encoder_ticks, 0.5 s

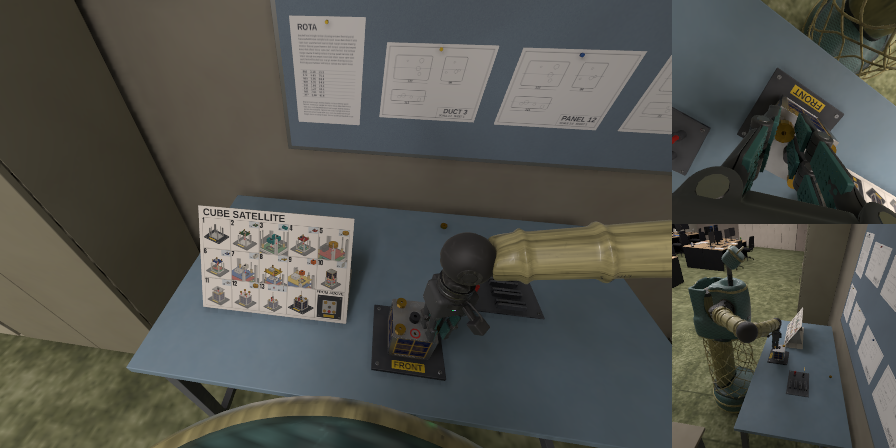R joints 110 41 60 137 89 68 -114, 485 -95 156, 0 0 -100, -44 90 -1, 20. Torso joints 715. Base. Camera 129 24 749, 70 22 -68, 30 -95 0
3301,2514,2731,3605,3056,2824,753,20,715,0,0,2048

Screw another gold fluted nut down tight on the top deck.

3294,2513,2727,3604,3046,2818,754,12,715,0,0,2048
